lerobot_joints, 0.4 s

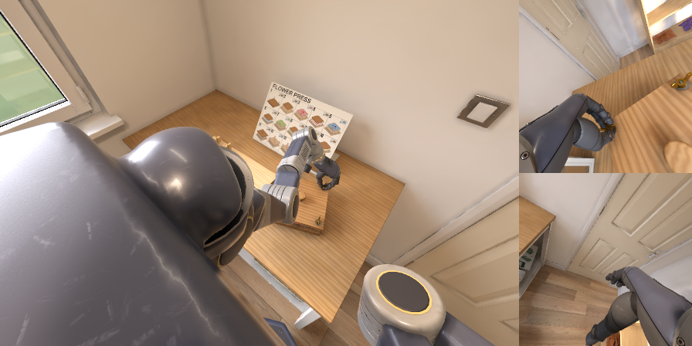R joints -46 68 81 127 -41 -98 -67, 421 -256 1135, 0 0 -100, 100 0 0, 96, tips 15 -12 123, 21 106 124, 4 106 125, -13 107 122, -28 104 102. L joints 24 45 20 37 24 -80 -92, 571 368 888, 0 0 -100, -65 76 -1, 7, tips 15 -35 124, 24 -56 126, 6 -58 125, -10 -43 56, -22 -42 51. Torso joints 730. Base. Head 58 50. Camera 75 67 1587, 34 54 -77, 85 -53 0
{"right_j1.pos": -46.4, "right_j2.pos": 67.9, "right_j3.pos": 80.7, "right_j4.pos": 126.8, "right_j5.pos": -40.8, "right_j6.pos": -98.1, "right_j7.pos": -67.0, "right_grip.pos": 100, "right_thumb_x.pos": 14.9, "right_thumb_y.pos": -12.0, "right_thumb_z.pos": 123.1, "right_index_x.pos": 21.1, "right_index_y.pos": 105.6, "right_index_z.pos": 124.2, "right_middle_x.pos": 3.9, "right_middle_y.pos": 106.3, "right_middle_z.pos": 125.3, "right_ring_x.pos": -12.6, "right_ring_y.pos": 106.7, "right_ring_z.pos": 121.6, "right_little_x.pos": -28.2, "right_little_y.pos": 104.4, "right_little_z.pos": 102.2, "left_j1.pos": 23.9, "left_j2.pos": 45.0, "left_j3.pos": 19.7, "left_j4.pos": 37.3, "left_j5.pos": 24.0, "left_j6.pos": -79.7, "left_j7.pos": -91.9, "left_grip.pos": 7, "left_thumb_x.pos": 15.2, "left_thumb_y.pos": -35.4, "left_thumb_z.pos": 124.5, "left_index_x.pos": 23.9, "left_index_y.pos": -56.3, "left_index_z.pos": 125.5, "left_middle_x.pos": 6.1, "left_middle_y.pos": -57.7, "left_middle_z.pos": 124.5, "left_ring_x.pos": -10.0, "left_ring_y.pos": -43.0, "left_ring_z.pos": 56.1, "left_little_x.pos": -22.0, "left_little_y.pos": -41.5, "left_little_z.pos": 50.8, "t1.pos": 730.1, "forward.pos": 0.0, "left.pos": 0.0, "turn_left.pos": 0.0, "pan.pos": 57.9, "tilt.pos": 50.0}

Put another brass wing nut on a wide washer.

{"right_j1.pos": -46.4, "right_j2.pos": 67.9, "right_j3.pos": 80.7, "right_j4.pos": 126.7, "right_j5.pos": -40.8, "right_j6.pos": -98.1, "right_j7.pos": -66.9, "right_grip.pos": 100, "right_thumb_x.pos": 14.9, "right_thumb_y.pos": -12.0, "right_thumb_z.pos": 123.1, "right_index_x.pos": 21.1, "right_index_y.pos": 105.6, "right_index_z.pos": 124.3, "right_middle_x.pos": 3.9, "right_middle_y.pos": 106.3, "right_middle_z.pos": 125.3, "right_ring_x.pos": -12.6, "right_ring_y.pos": 106.7, "right_ring_z.pos": 121.6, "right_little_x.pos": -28.2, "right_little_y.pos": 104.3, "right_little_z.pos": 102.2, "left_j1.pos": 24.0, "left_j2.pos": 45.0, "left_j3.pos": 19.7, "left_j4.pos": 36.8, "left_j5.pos": 24.0, "left_j6.pos": -79.4, "left_j7.pos": -92.2, "left_grip.pos": 11, "left_thumb_x.pos": 15.1, "left_thumb_y.pos": -32.6, "left_thumb_z.pos": 124.6, "left_index_x.pos": 23.8, "left_index_y.pos": -59.1, "left_index_z.pos": 126.0, "left_middle_x.pos": 6.0, "left_middle_y.pos": -60.4, "left_middle_z.pos": 124.7, "left_ring_x.pos": -10.1, "left_ring_y.pos": -43.2, "left_ring_z.pos": 56.1, "left_little_x.pos": -21.7, "left_little_y.pos": -41.5, "left_little_z.pos": 50.7, "t1.pos": 730.0, "forward.pos": -0.2, "left.pos": -0.1, "turn_left.pos": 0.0, "pan.pos": 57.9, "tilt.pos": 50.0}
